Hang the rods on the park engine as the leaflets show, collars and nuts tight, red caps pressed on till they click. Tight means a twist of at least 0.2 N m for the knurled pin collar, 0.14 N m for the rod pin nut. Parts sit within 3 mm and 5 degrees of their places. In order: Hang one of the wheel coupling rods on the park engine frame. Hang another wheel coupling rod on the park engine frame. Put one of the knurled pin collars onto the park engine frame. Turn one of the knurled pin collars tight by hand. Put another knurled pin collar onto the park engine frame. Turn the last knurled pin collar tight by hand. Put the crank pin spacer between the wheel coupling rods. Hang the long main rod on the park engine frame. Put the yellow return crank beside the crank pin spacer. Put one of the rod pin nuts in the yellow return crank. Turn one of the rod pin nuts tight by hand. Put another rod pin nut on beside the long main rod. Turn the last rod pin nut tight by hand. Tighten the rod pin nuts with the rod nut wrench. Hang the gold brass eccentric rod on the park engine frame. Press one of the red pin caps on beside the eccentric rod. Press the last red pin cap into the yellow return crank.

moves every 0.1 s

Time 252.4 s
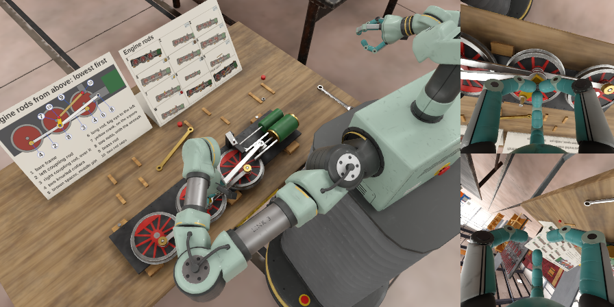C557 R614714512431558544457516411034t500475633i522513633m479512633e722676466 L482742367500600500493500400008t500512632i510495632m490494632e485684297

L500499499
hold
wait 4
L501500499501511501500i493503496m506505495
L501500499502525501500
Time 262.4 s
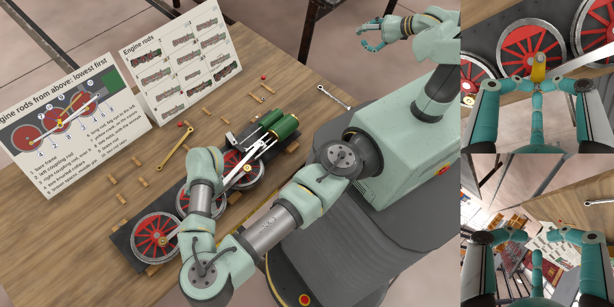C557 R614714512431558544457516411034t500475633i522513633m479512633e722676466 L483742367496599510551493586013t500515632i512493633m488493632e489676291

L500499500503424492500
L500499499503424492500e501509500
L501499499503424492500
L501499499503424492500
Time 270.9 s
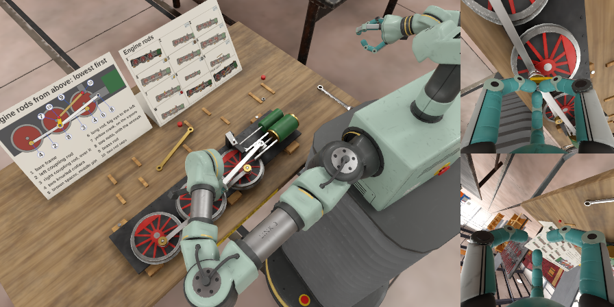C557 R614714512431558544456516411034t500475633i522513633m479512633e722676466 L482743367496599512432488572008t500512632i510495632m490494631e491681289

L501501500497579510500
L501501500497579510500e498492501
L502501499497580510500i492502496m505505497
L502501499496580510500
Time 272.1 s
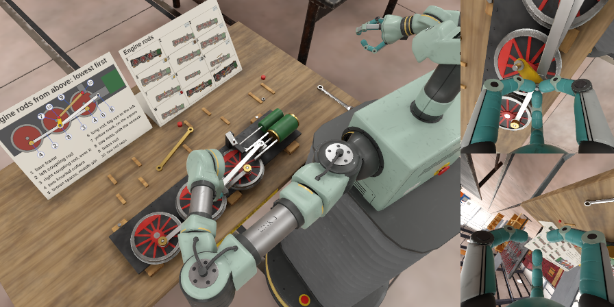C557 R614714512431558544456516411034t500475633i522513633m479512633e722676466 L482742367495599512599503515009t500512633i511494633m489493632e490673290

L501498499502470496500
L500498499502450494500m500499500e501506500
L501499499503436492500i502499500m500500501
L501499499503428491500m500500501
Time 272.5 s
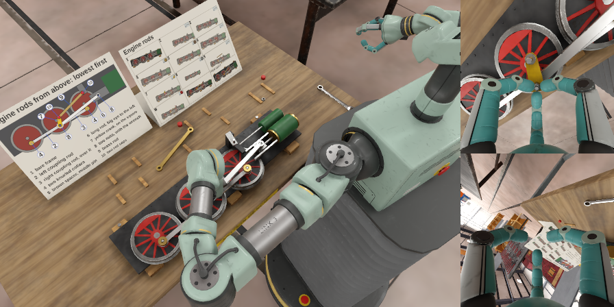C557 R614714512431558544457516411034t500475633i522513633m479512633e722676466 L482742367495599512583497556012t500514632i512493632m489492631e490675290

Re499500501 L501499499504426490500m499500501e501509500
L500499499504425490500
L500499499504425490500
L500499499503424490500e500509501
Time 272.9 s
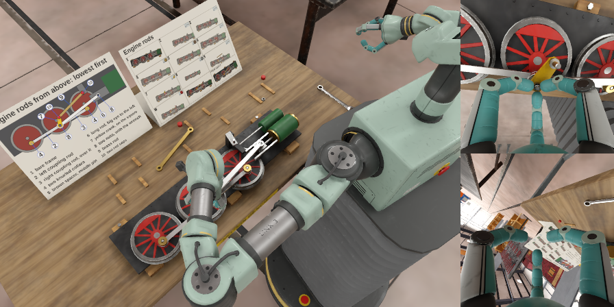C557 R614714512431558544457516411034t500475633i522513633m479512633e722676466 L482742367496599513502487599014t500514632i513493632m488492632e491677289

L501499500503424490500
L501499500503424490500m499500500e501513499
L501499500504425490500
L501498499504425490500
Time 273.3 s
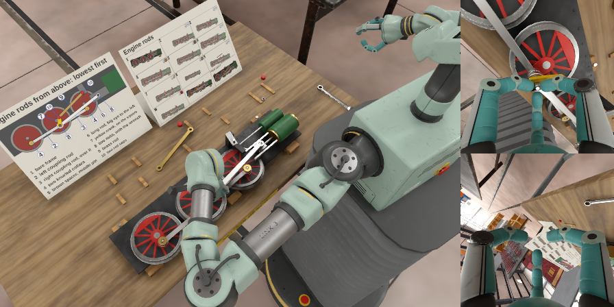C557 R614714512431558544456516411034t500475633i522513633m479512633e722676466 L482742367496599513433488573014t500514632i513493632m487492632e491681289

L501499499503424490500e501512500
L500499499503424490500
L500499500503424490500
L500499499504424490500e502513502
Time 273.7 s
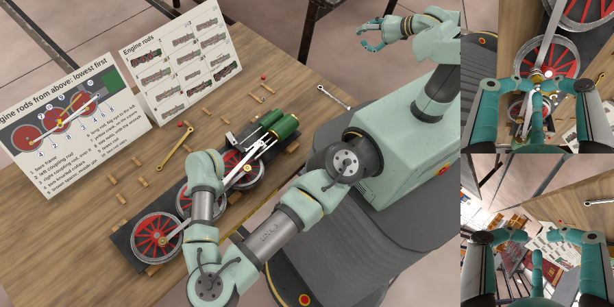C557 R614714512431558544456516411034t500475633i522513633m479512633e722676466 L482742367496599513401498486014t500514632i513493632m487492632e492684289

L501499499503425490500
L501499499504425490500e503517501
L501500499503435491500t500496500i496502500m504502500
L501501499502452494500
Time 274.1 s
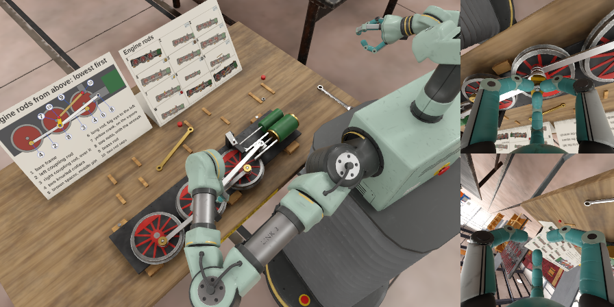C557 R614714512431558544457516411034t500475633i522513633m479512633e722676466 L482743367496599514441508420011t500513632i512493632m488493632e493689289

L501502500501472496500t500496500i496502500m504502500
Lt500501500i496502500m499500500
L501501499500495499500t500499499i498501499m502502498
Lt500497498i496502497m504503497
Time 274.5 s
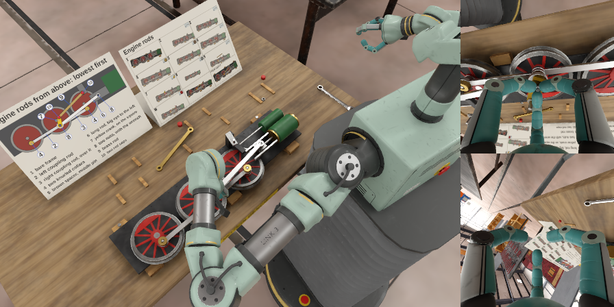C557 R614714512431558544456516411034t500475633i522513633m479512633e722676466 L483743367496599513456510411009t500512632i509495632m489493632e493690289

L500501499
Li497501498
L500501499500503501500
L500501499500512502500m505504497
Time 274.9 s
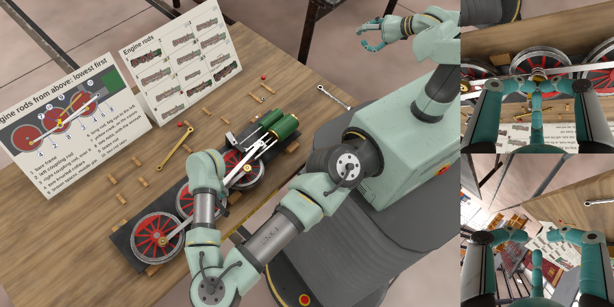C557 R614714512431558544456516411034t500475633i522513633m479512633e722676466 L482743367495599513456510411008t500512632i510495632m489493632e493690289

L500501499499525504500e500498499
L500501499498545506500
L500501499497561508500
L500501499497572509500e497486501
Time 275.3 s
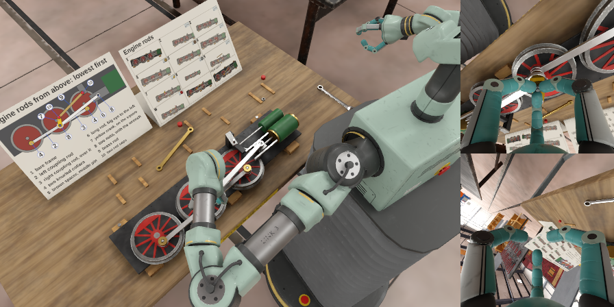C557 R614714512431558544456516411034t500475633i522513633m479512633e722676466 L482743367495599514418504443008t500512632i510495632m489493632e493688289

L501501499497577510500
L501501499497579511500
L501501499497579511500m504503498e498487500
L501501499496579511500
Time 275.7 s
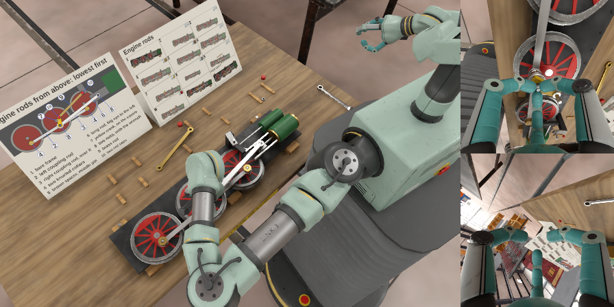C557 R614714512431558544457516411034t500475633i522513633m479512633e722676466 L482743367496599514403492525008t500513633i510495632m489494632e492683289

L501501500496579511500e496488502
L501501500496579511500
L501501499496579511500e497491502
L501501499497580511500t500496497m502503499
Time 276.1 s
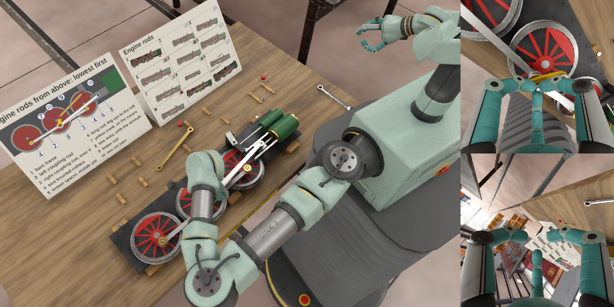C557 R614714512431558544457516411034t500475633i522513633m479512633e722676466 L482743367496599513459486590008t500513633i510495632m490494631e491679289

L501501499497580511500
L501501499496579511500t500495497i495502497m503504499e498491501
L501501499496579511500t500494496i494503496m504504498
L502501499496579511500
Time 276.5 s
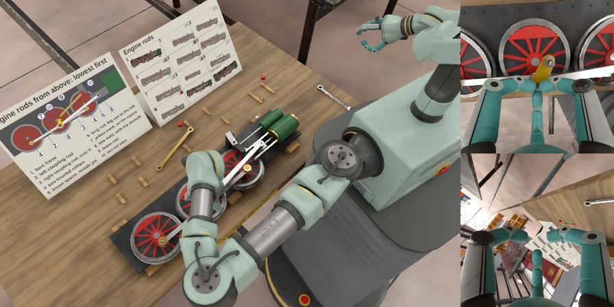C557 R614714513431558544456516411034t500475633i522513633m479512633e722676466 L482743367495599513544490589008t500512632i510495632m490494632e491677289

L502501499496579511500e498492502
L502501499496579511500
L502501499497575511500t500496497i495503496m503503498
L502499499498553507500t500499499i498501499m501501499
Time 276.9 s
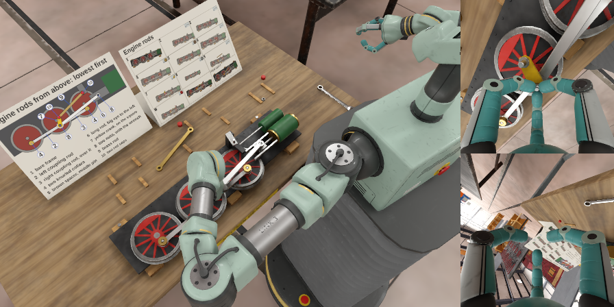C557 R614714513431558544456516411034t500475633i522513633m479512633e722676466 L482743367494599514597502526008t500512631i510494632m490494632e491674290

L501498499499527504500t500501501i501500500m499500500
L501497499500500500500t500503501i502499500m498499500
L501497499501480497500e499504500
L501498499502459494500t500502500
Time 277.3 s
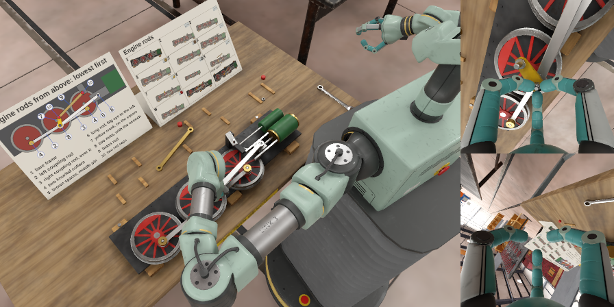C557 R614714512431558544457516411034t500475633i522513633m479512633e722676466 L482742367495599514597502526012t500514632i512493632m488493632e491673289

L501499499503443492500
Re499500501 L501499500504432490500e500509500
L500499500504427489500m499500500
L500499500504425489500e501512500
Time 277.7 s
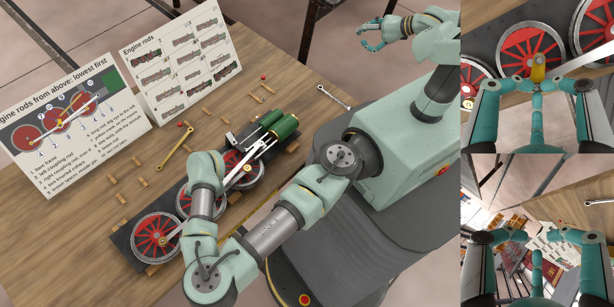C557 R614714512431557544457516411034t500475633i522513633m479512633e722676466 L482743367495599514562492578013t500514632i512493632m488493632e491675289

L500499499504424489500
L501499499504424489500t500501501
L501499499504425489500e501509501
L501499499504425489500
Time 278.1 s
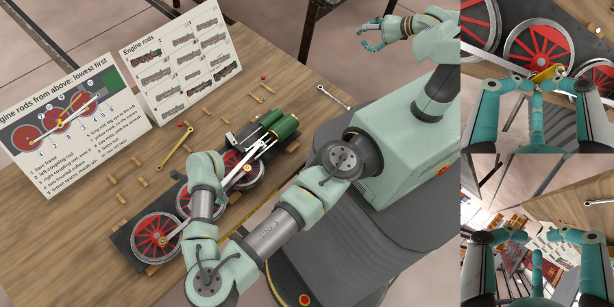C557 R614714512431558544456516411034t500475633i522513633m479512633e722676466 L482743367496599514470485594014t500515633i512493632m487493632e492678289

L501499499503425489500e501512499
L501499499503424489500
L501499499504424489500e502514501
L500499499504424489500
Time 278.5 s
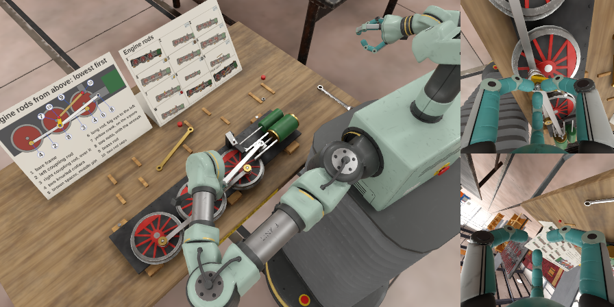C557 R614714512431558544456516411034t500475633i522513633m479512633e722676466 L482743367496599515408490538014t500515633i512493632m487493632e492682288

L500499499504425489500
L501499500504425489500e501513502
L501499500504425489500
L501499500504425489500e502517502
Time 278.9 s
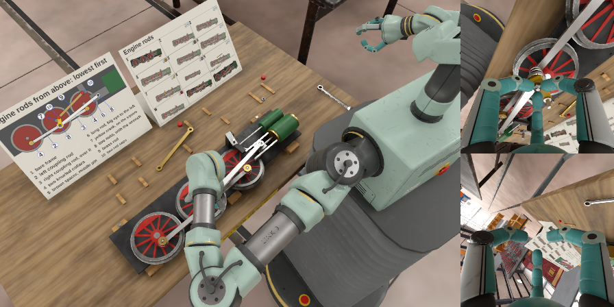C557 R614714512431558544456516411034t500475633i522513633m479512633e722676466 L482743367495599515410502456014t500515633i512493632m487493632e493686288

L501499499503428489500t500496500i496502500m503501501
L501500499503443492500t500495500m504502501
L501502499502462495500t500495500i496502500e501510502
L501502499501480497500t500500499m500500499
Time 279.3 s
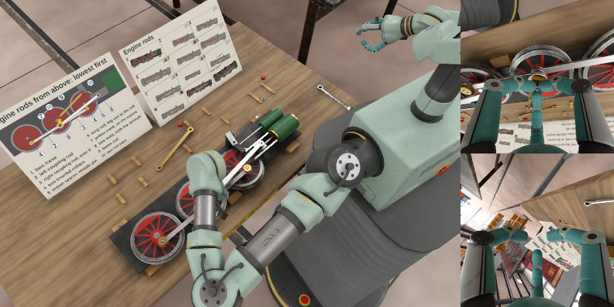C557 R614714512431558544457516411034t500475633i522513633m479512633e722676466 L482743367494599515452510413009t500512634i510494633m489493634e494691289

L501502499t500498498i497501498m503502497
Lt500496497i495502497m505504496
hold
Li496502498
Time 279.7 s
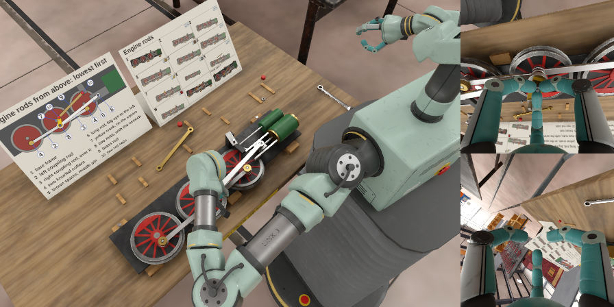C557 R614714512431558544456516411034t500475633i522513633m479512633e722676466 L483743367495599515456511411008t500512633i509495632m489493633e494692289

Li496502497
L500501499500507501500t500495497i495502497m506505496
L500501499499518503500i494503496m507506495
L500501499498535505500i493503496
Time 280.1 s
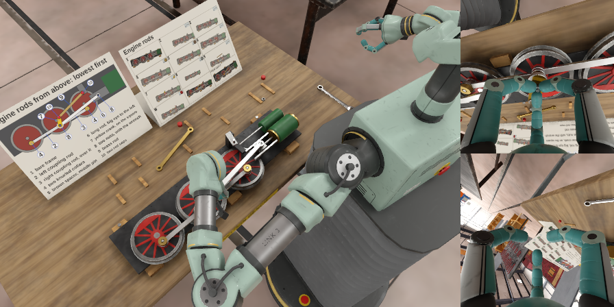C557 R614714512431558544456516411034t500475633i522513633m479512633e722676466 L483743367495599515451510414008t500512633i510495632m489493632e494691289

L500501499497552508500t500494496i493503495m508506494e498489498
L500501499497565509500
L500501499497572510500
L500501499496574511500e497486500
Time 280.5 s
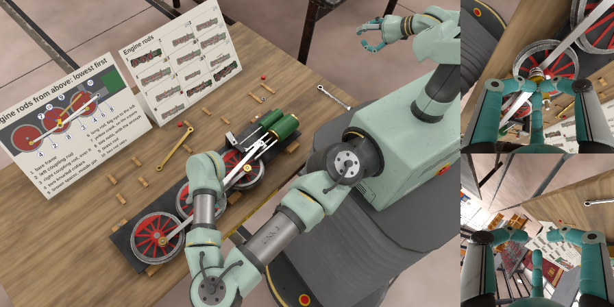C557 R614714512431558544456516411034t500475633i522513633m479512633e722676466 L482743367495599515405500469008t500512633i510495632m490493632e493687288

L501501499496575511500
L501501500496575511500
L501501500496576511500t500493495i491502495m507507495e496488502
L501501500496576511500
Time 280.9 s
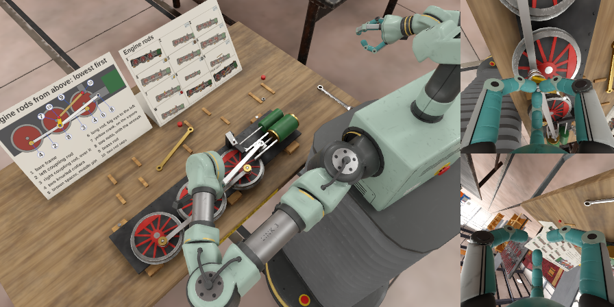C557 R614714512431558544456516411034t500475633i522513633m479512633e722676466 L482743367495599515409490540008t500512633i510496632m490493631e492682288

L501501500496576511500
L501501500496576511500e496489503
L501501500496576511500
L502501500496576511500
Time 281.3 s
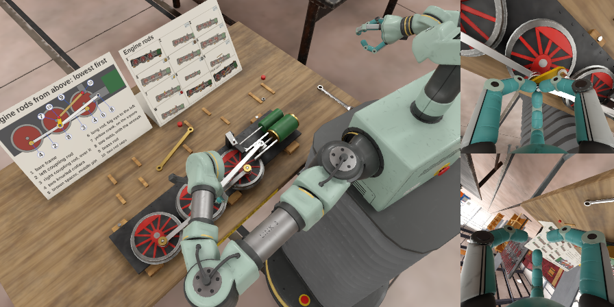C557 R614714512431558544457516411034t500475633i522513633m479512633e722676466 L482743367495599514481485597008t500512633i510495632m490494631e492679289

L502501500496576511500e497491503
L502501500496576511500m506506497
L502501499496576511500
L502501499496576511500e499492501
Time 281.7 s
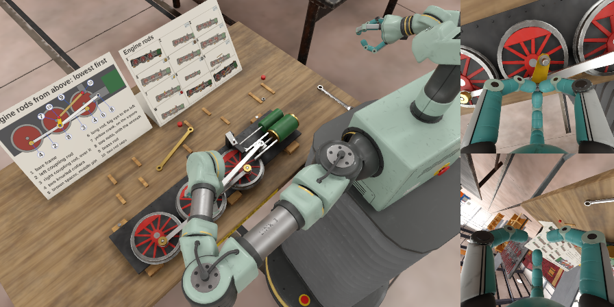C557 R614714512431558544456516411034t500475633i522513633m479512633e722676466 L482743367494599514560492579008t500512632i510494632m489494632e491675289

L502501499496576510500
L502501499496569509500
L502501499497558508500
L502502499498548507500i491507493m508505495e499496500
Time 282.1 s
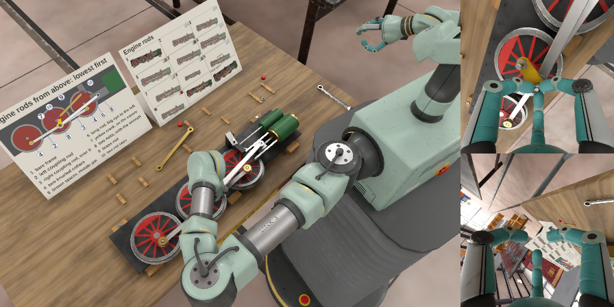C557 R614714512431558544456516411034t500475633i522513633m479512633e722676466 L482743367494599514598503519010t500512632i509491633m487496633e491673290

L501502499498542506500
L501502499498540505500i492510492m510502495
L501501499498538505500
L501501499498532504500i493511492m510500495
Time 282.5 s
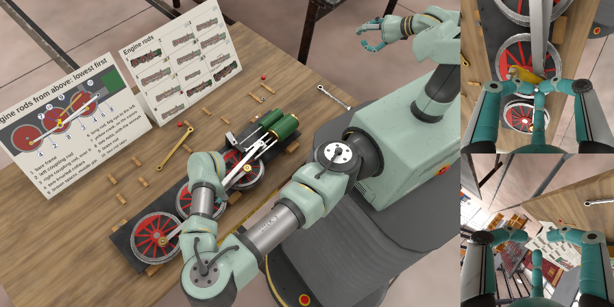C557 R614714512431558544456516411034t500475633i522513633m479512633e722676466 L482743367494599514597509476009t500511632i508490633m488497632e491672290

L501501499499521503500
hold
L501501499t500494497i494511493m510499496
hold
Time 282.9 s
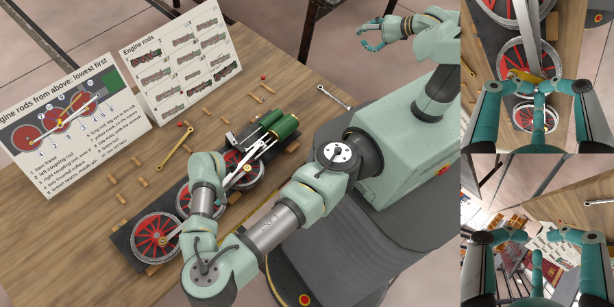C557 R614714512431558544456516411034t500475633i522513633m479512633e722676466 L482743367494599514593511464008t500511632i509492633m488496632e491671290

hold
L501500499t500497498i496505496m505500498
L501499499t500500499i499499500m499502500
Lt500502500i500498500m498501500
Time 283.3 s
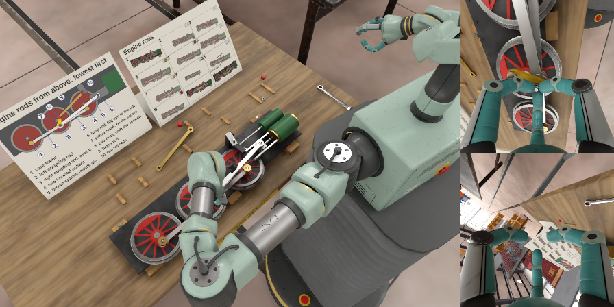C557 R614714512431558544456516411034t500475633i522513633m479512633e722676466 L482743367494599514593511464008t500512632i510492633m489495632e491671290

Lt500503500i501498500m497500500
Lt500502500
hold
Lt500501500i502500500m500499500
Lt500501501i502501500m500498500
L501494499m501498500
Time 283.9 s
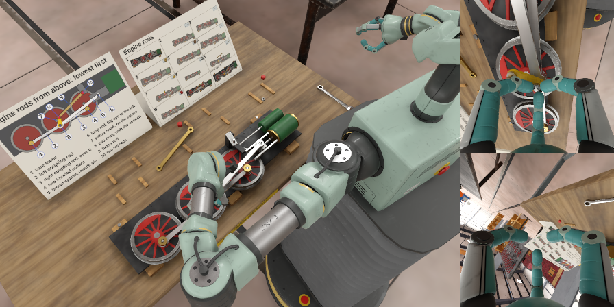C557 R614714512431558544457516411034t500475633i522513633m479512633e722676466 L482743367494599514592511463013t500514632i512491633m486495632e491671290

L501487499i501501500e501503500
L502479506501497499500i501501500
L503472518504492498500m500499500
L506470535508484495500t500508500i508497500m493495500
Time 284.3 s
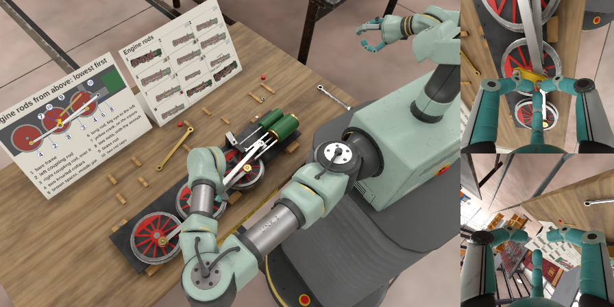C557 R614714512431558544456516411034t500475633i522513633m479512633e722676466 L483738369495599515593510466014t500515632i513492633m487493632e490671290

L509472551514477493500i507496500
L512477563517472490500
L515481568519469487500
L518485570518468485500
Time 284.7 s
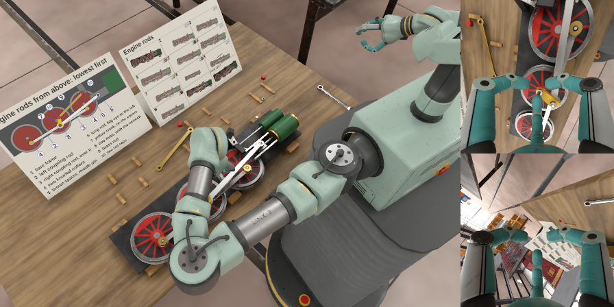C557 R614714513431558544456516411034t500475633i522513633m479512633e722676466 L485730385497596528599506491029t500522633i519489633m481489632e483673300

L520488571517468484500
L522491571513468483500
L524493572510468482500
L526495572505467482500e471500582
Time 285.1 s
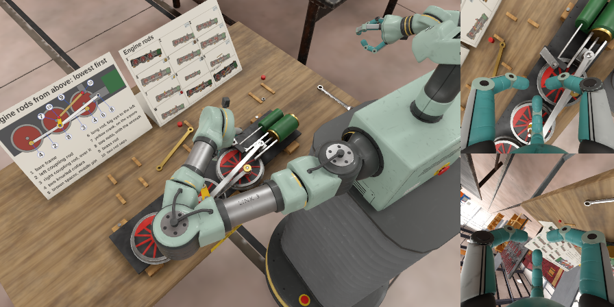C557 R614714512431558544456516411034t500475633i522513633m479512633e722676466 L493727412501590545594484530030t500523632i520488633m480488632e473674318

L529497572501467482500e476499592
L530499572496467484500e483498602
L532502571492466485500e492499608
L534504570487466487500e503498613
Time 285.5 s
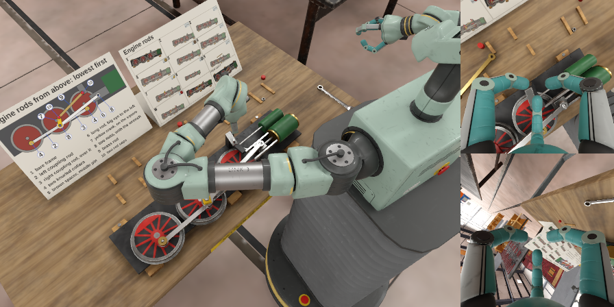C557 R614714513431558544456516411034t500475633i522513633m479512633e722676465 L502727436502591542572470562030t500523632i520488633m480488632e466673349

L535507569483466488500
L537511567480466491500
L538515565477466494500
L539521562476466497500
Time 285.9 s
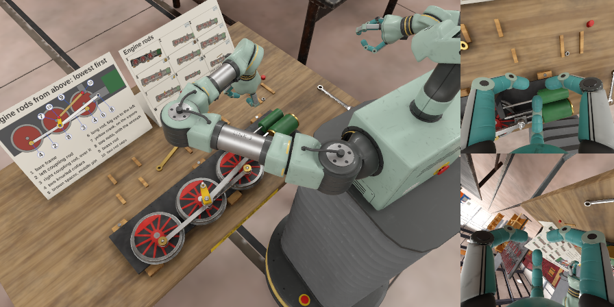C557 R614714513431558544456516411034t500475633i522513633m479512633e722676465 L511730455500597525543477587030t500523632i520488633m480488632e473673387

L539527560475467499500
L537536554477470501500
L533547545481474503500
L525550533486480503500
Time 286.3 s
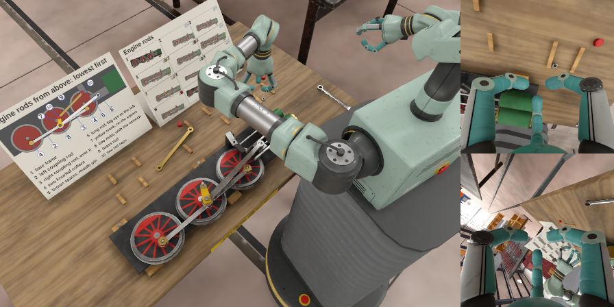C557 R615714513431558544456516411034t500475633i522513633m479512633e722676465 L525742476497600494505506600030t500523632i520488633m480488632e493676417

L515546520
L507533509497494501500
L502519502
hold
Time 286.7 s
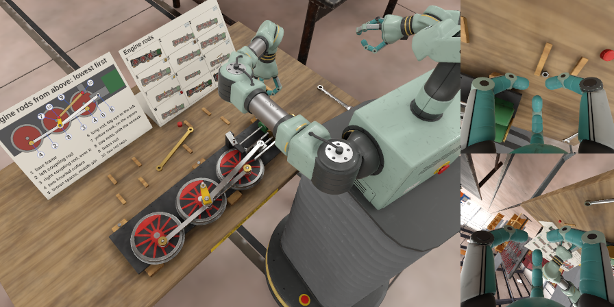C557 R614714513431558544457516411034t500475633i522513633m479512633e722676465 L529755481497599486494514599030t500523632i520488633m480488632e503683425

hold
hold
hold
hold
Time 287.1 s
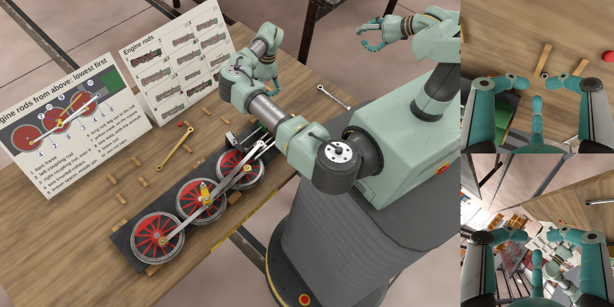C557 R614714513431557544456516411034t500475633i522513633m479512633e722676465 L529755481497599486494513599030t500523632i520488633m480488632e503684425

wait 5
L498499498
hold
hold
hold
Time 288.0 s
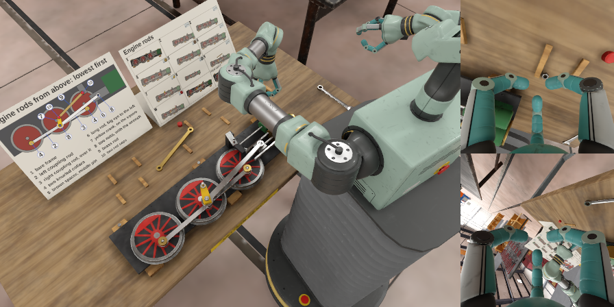C557 R614714513431558544456516411034t500475633i522513633m479512633e722676465 L529755481497599487494513599030t500523632i520488633m480488632e503684425

hold
L499505498
L498512498
L498519498500500501500
L498523499
